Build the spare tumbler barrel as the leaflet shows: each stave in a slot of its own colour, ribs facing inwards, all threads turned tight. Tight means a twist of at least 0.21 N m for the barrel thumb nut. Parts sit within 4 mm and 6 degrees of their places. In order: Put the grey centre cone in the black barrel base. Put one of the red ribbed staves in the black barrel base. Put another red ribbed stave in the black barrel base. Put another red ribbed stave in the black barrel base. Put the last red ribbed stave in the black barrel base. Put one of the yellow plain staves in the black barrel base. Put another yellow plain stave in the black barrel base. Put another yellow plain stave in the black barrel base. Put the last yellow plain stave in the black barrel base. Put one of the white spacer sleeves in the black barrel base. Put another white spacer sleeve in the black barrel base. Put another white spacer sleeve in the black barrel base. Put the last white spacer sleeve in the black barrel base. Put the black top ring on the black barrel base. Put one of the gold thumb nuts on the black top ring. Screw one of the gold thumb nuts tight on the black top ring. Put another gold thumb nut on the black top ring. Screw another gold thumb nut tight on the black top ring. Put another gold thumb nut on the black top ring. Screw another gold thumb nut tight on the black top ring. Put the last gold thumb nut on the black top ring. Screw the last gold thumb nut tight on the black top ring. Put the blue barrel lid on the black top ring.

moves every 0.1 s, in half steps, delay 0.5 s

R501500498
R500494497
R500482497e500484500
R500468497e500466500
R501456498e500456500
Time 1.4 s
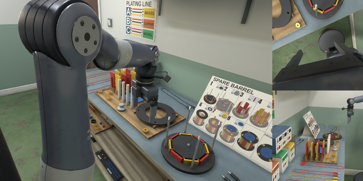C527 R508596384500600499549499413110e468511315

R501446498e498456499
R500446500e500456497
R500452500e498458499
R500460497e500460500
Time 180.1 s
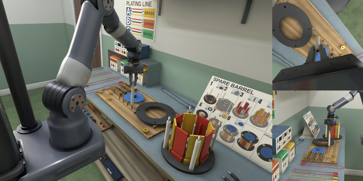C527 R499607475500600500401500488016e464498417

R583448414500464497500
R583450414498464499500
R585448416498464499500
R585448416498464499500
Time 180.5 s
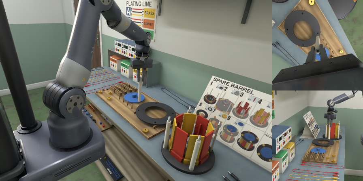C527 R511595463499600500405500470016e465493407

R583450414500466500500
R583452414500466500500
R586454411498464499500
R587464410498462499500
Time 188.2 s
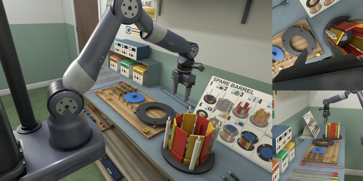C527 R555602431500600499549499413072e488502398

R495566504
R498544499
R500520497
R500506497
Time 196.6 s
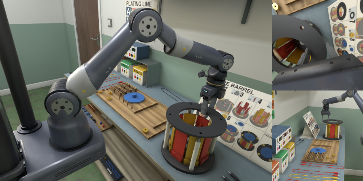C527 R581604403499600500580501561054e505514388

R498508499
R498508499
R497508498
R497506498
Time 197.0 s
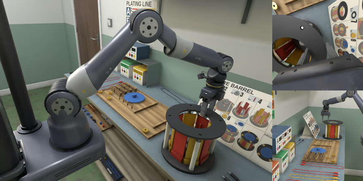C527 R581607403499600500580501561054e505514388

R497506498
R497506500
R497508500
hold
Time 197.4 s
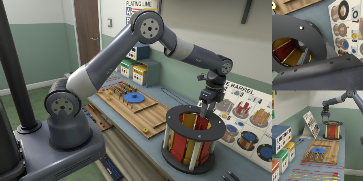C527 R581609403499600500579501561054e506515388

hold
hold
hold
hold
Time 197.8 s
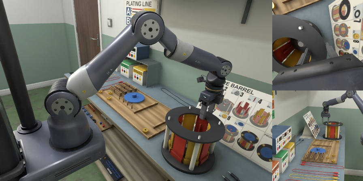C527 R581611403499600500580501561054e506516389

R497498498
hold
hold
hold
R496500499500500500510
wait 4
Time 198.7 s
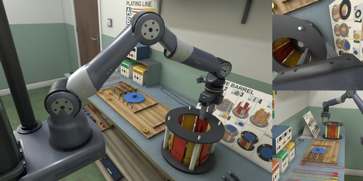C527 R581611403499600500580501561054e507516389

hold
R498476499
R496454499500502500496
R478440504500514500500
R452442512502530501488
R419454521501550498500
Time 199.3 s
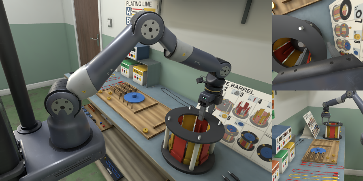C527 R580612403499600500579501561064e506516389

R393476527500568500492
R380490530500576500500
R379498532500578500495
R379504532502578501500
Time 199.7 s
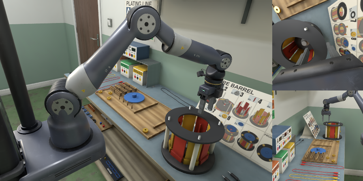C527 R577602404499600500584501554055e503512388

R380512530500578503500
R380524530500578503500
R387538530500574503500
R412564523502558501500
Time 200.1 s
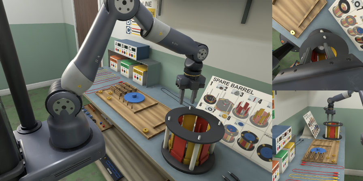C527 R555598410500600500600500507039e486499389

R441592514500540500500
R466614510499524502500
R481622506500514503500
R490612500502506501500
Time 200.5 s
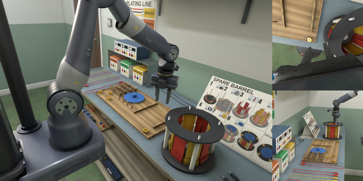C527 R529601417500600500587500451038e470491389

R496592499
R498566499
R500544500
R500522500
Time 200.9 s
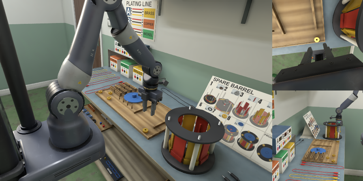C527 R517623420500600499571500429038e473493395

hold
R500498497
hold
hold
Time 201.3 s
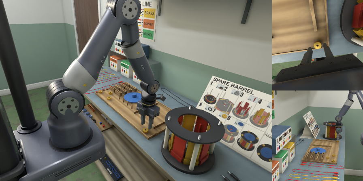C527 R516641420500600500570500428038e487503403

hold
hold
R500500500
hold
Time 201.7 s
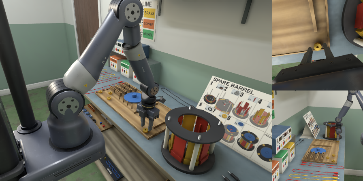C527 R517643420500600500570500428038e490505405

hold
R501498498
hold
R498502499500496500500
R496510502500488500500
R496520502500484500500
R499528502500488500500
R500526500
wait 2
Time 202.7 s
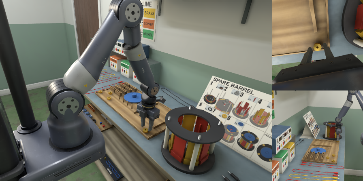C527 R517643420500600500572500430038e490506405

hold
R498498499501500498461
hold
R500500497500500500500
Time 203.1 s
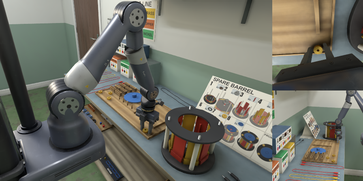C527 R516648421499600500576501435038e493509407

hold
hold
R498500499
hold
hold
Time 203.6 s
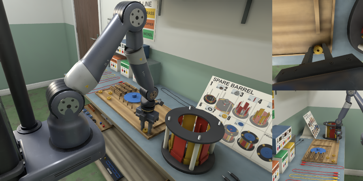C527 R516648421500600501576500435029e493509407

R498482499
R498458499
R501426498
R500402497500498500500
R504386491500492500500
R509382484500486500500
R516382477500480500500
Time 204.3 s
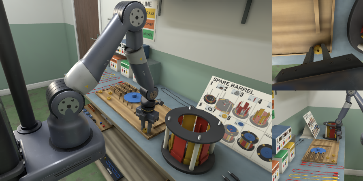C527 R516647421500600500576500435027e492508407

R521390471499472502500
R527410463499464502500
R533434454500458500500
R539460445498448499500
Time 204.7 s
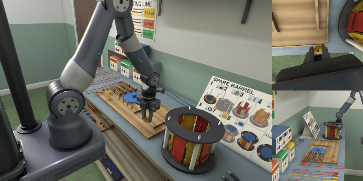C527 R517627420500600500578500437027e479496398

R549476434498438499500
R554488428498430499500
R553498425498428499500
R555502423498426499500
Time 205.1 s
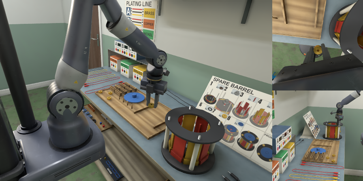C527 R521604414500600501589501454027e464489388

R553504425498426499500
R553504425498426499500
R553504425498428499500
R555504426500428500500
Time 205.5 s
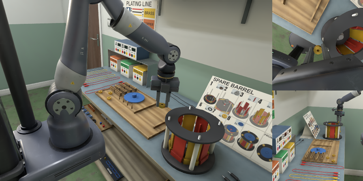C527 R531598401500600501600501497027e466489383

R551504428500430500500
R545504437498438499500
R536502450500450497500
R526502464500464497500
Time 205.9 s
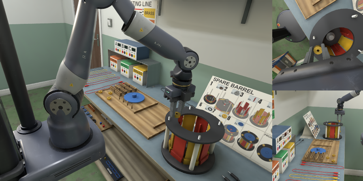C527 R542599385499600500586501550027e474491379

R516500474498476499500
R508500489500486500500
R502498497500496500500
hold
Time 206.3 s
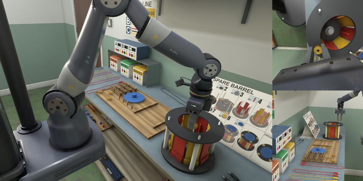C527 R554600369499600500551501586027e483496373

hold
hold
hold
hold
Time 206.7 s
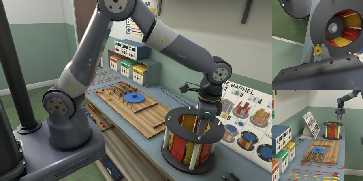C527 R558600364499600500533500594027e486498371

R497500500
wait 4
R497504500
R497506500
R499508502
R499508502502498501500
R497508500
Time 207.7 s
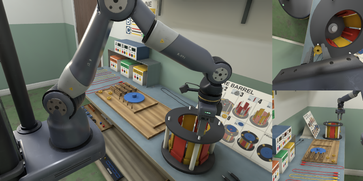C527 R558600364499600500533500594027e486498371

R498506499
R498506499
R497508500
R497508500
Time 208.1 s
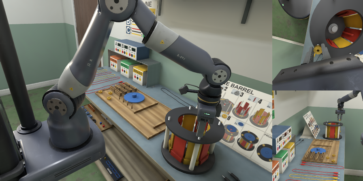C527 R558602364499600500533500594027e487498371

R500506500
R500506500
R500508500
R497508500
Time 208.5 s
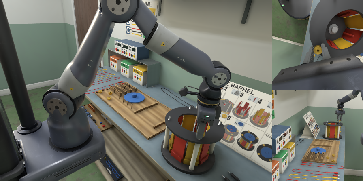C527 R557604364499600501532500595027e488499371

R497506500
hold
R498498499
hold
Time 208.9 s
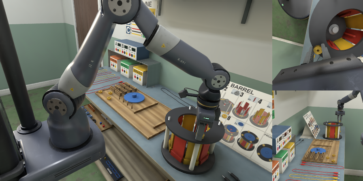C527 R557606364499600501532500595027e489499371

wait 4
R500500503498548499500
R502500504498598499500
R502500504498614499500
R502500504498614499500
R503500502498616499500
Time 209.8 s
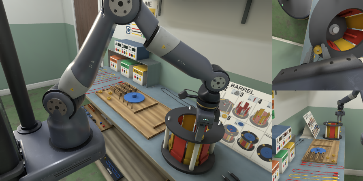C527 R557607364499600500532500595027e489500371

R503500502500616500500
R503500500500614500500
R503500500500616500500
R501500498500618500500
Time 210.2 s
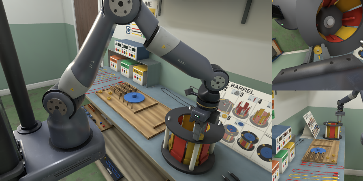C527 R558607364499600500578501562027e489500371

R502500497500618500500
R501500496500616500500
R501500496500616500500
R498500496500616500500
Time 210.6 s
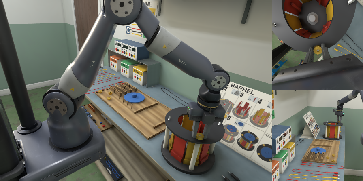C527 R559607365499600500598500481027e490500371

R498500496500614500500
R498500496500616500500
R495500497500618500500
R495500497500616500500
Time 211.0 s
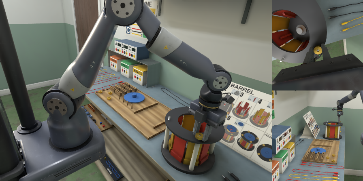C527 R560607364499600500548500412027e490500371

R494500498500616500500
R494500498500616500500
R493500500500616500500
R494500501500616500500
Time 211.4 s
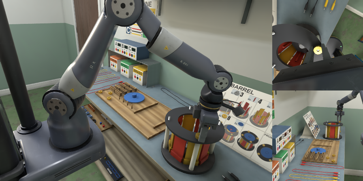C527 R560607363499600500464499407027e491501370

R493500503500616500500
R493500503500616500500
R495500504500616500500
R495500504500616500500
